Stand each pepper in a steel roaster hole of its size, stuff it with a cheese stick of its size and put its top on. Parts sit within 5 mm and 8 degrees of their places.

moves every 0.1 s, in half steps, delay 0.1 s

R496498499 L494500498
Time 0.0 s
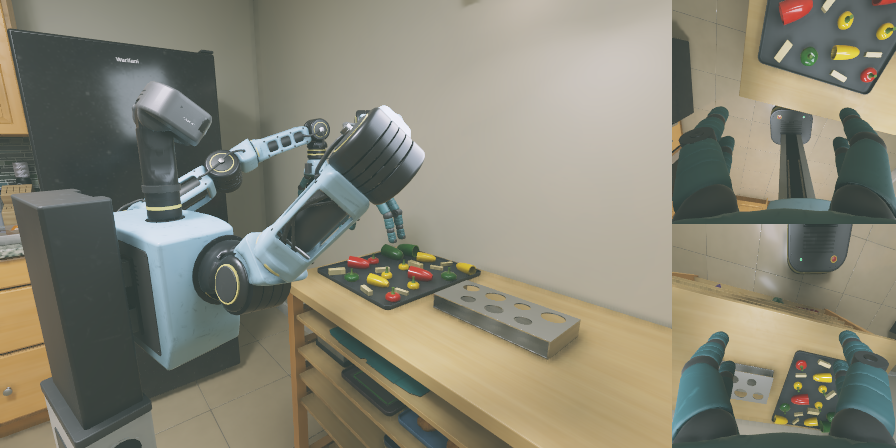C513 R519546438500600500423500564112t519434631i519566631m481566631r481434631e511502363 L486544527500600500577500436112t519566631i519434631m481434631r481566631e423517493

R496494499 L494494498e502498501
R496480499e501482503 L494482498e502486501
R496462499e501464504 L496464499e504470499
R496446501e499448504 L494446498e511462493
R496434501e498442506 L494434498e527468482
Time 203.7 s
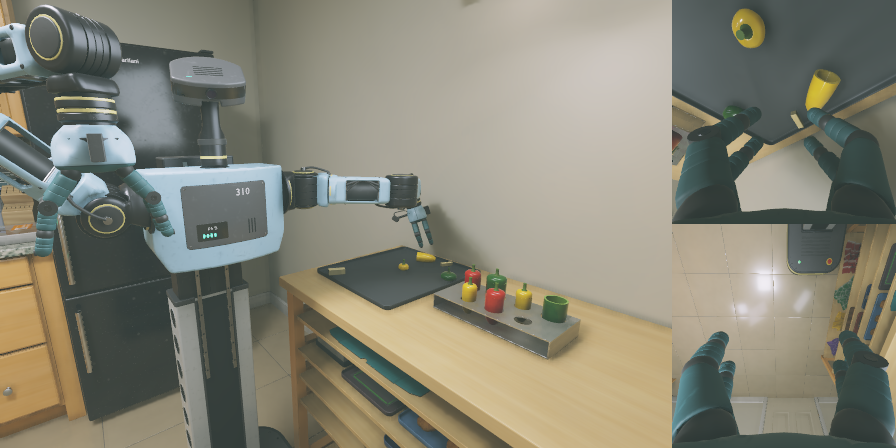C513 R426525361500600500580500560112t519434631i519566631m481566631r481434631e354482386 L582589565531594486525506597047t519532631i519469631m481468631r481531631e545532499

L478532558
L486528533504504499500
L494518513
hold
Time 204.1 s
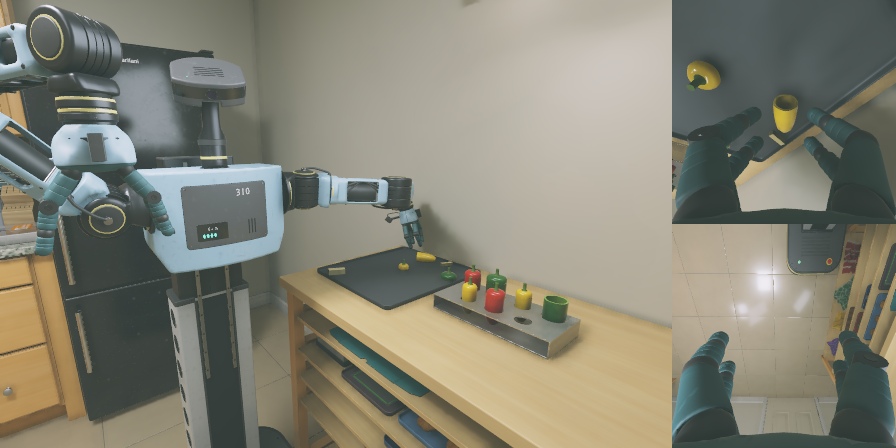C513 R426525361500600500580500560112t519434631i519566631m481566631r481434631e354482385 L578595577529595488535501594047t519532631i519469631m481468631r481531631e544535510

hold
hold
hold
hold
L496500499
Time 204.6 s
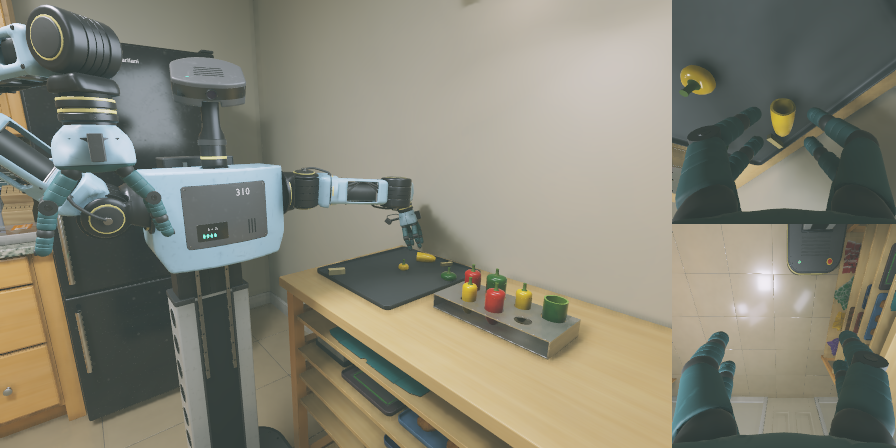C513 R426525361500600500580500560112t519434631i519566631m481566631r481434631e354482386 L578596578530595489535500594047t519532631i519469631m481468631r481531631e544535510

hold
hold
hold
L498508499
L498518499
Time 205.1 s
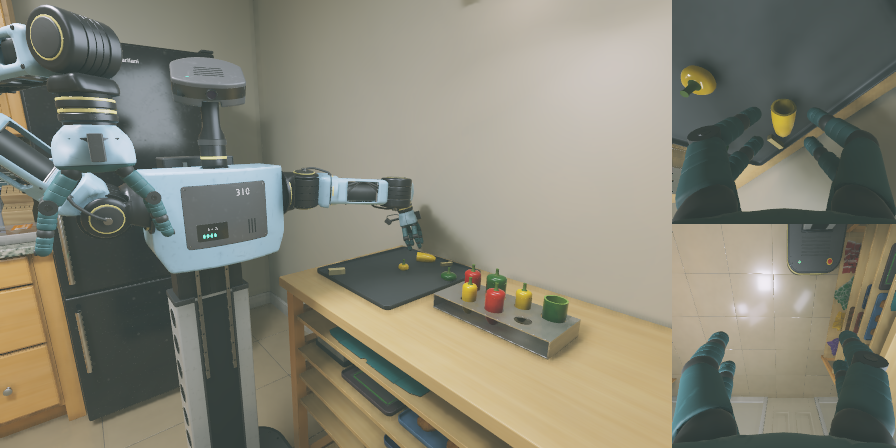C513 R426525361500600500580500560112t519434631i519566631m481566631r481434631e354482386 L577596577530595489535500594047t519532631i519469631m481468631r481531631e544535510

L497536497
L495546496
L495550496
L496544499
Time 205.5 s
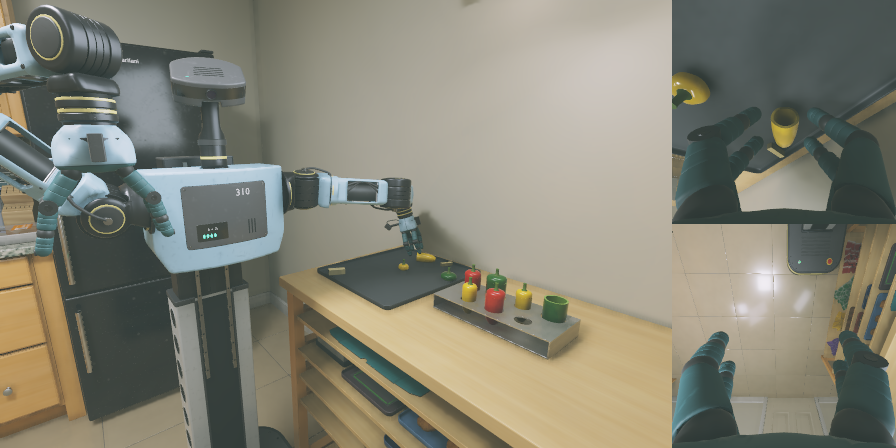C513 R426525361500600500580500560112t519434631i519566631m481566631r481434631e354482386 L577602577530595489535500594047t519532631i519469631m481468631r481531631e544536510

L496534501
L497524501
L497512501
hold
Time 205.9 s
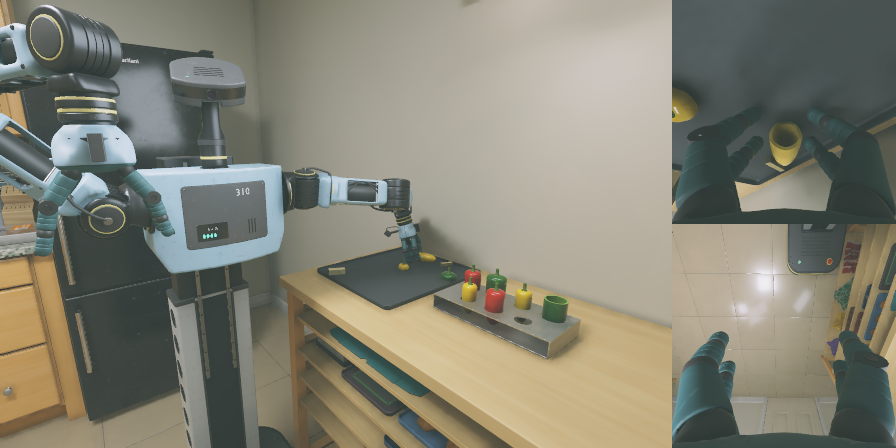C513 R426525361500600500580500560112t519434631i519566631m481566631r481434631e354482386 L577608577530595489535500594047t519532631i519469631m481468631r481531631e543537511

hold
Lt500494500i500505500m500505500r500495500
Lt500490500m500510500
Lt500493500m500505500
Lt500495500i500505500m500505500r500495500
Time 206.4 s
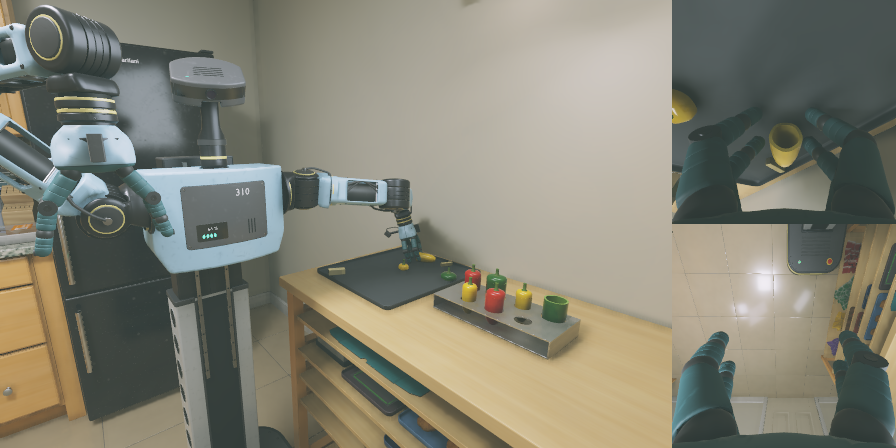C513 R426525361500600500580500560112t519434631i519566631m481566631r481434631e354482385 L577609577530595489535500594041t518528631i519471631m481472631r481529631e543537511

Lt500497500i500505500m500503500r500495500
Lr500495500
Lt500501500i500502500m500501500r500499500
Lt500498500i500504499m500505499r500494499
Lt500497499i500505499m500507498r500493498
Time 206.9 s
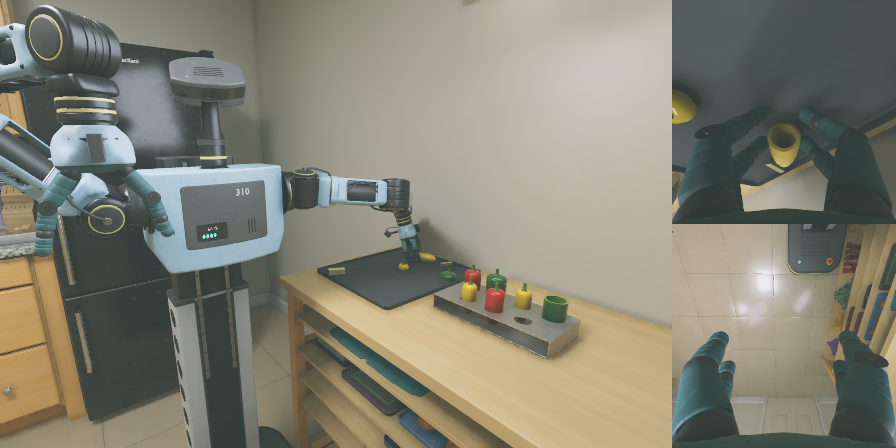C513 R426525361500600500580500560112t519434631i519566631m481566631r481434631e354482385 L577609577530595489535500594031t518523631i519475631m481475631r481526631e543537511

Lt500496499i500506499m500508498r500492498
hold
hold
hold
L498488499
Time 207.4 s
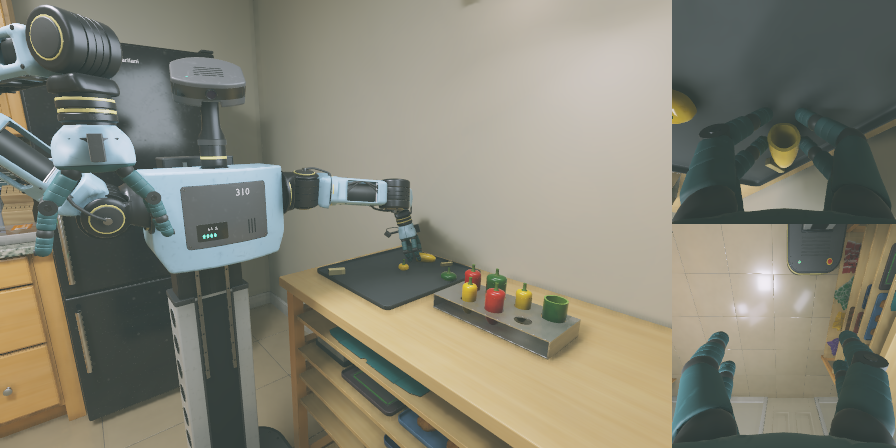C513 R426525361500600500580500560112t519434631i519566631m481566631r481434631e354482385 L577609577530595489535500594022t518519630i519481630m481476631r481524631e543537511

L498474499t500503501i500497501m500502500r500497500
L498474499500502500500m500503500
L498482499r500496500
Lm500504500r500495500
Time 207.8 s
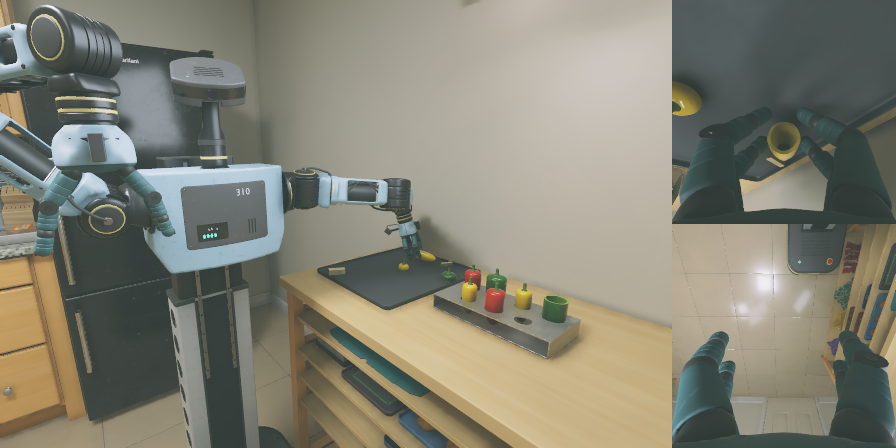C513 R426525361500600500580500560112t519434631i519566631m481566631r481434631e354482386 L577606577529595489535500594026t518521631i519479631m481475631r481525631e544536510

Lm500505500
Lr500494499
L497494501m500506499
L498484499
